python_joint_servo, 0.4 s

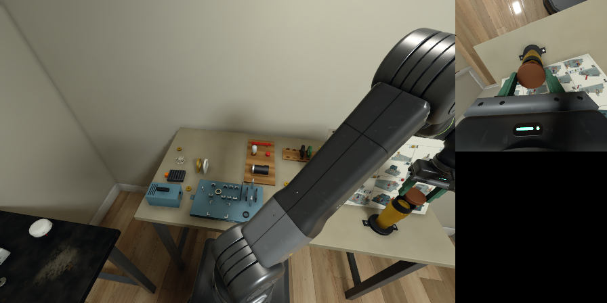R joints 52 45 69 -1 65 -39, 361 -499 210, -1 -1 -100, 22 98 -1, 59. Torso joints 526. Base. Camera -89 11 751, 70 12 -70, 17 -99 0
arm.servo_j([0.911, 0.782, 1.213, -0.014, 1.140, -0.687])
arm.gripper.move(0.059)
torso.move(0.526)
base.move(0.000, 0.000, 0.000)

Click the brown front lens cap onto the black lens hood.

arm.servo_j([0.908, 0.780, 1.219, -0.014, 1.135, -0.684])
arm.gripper.move(0.049)
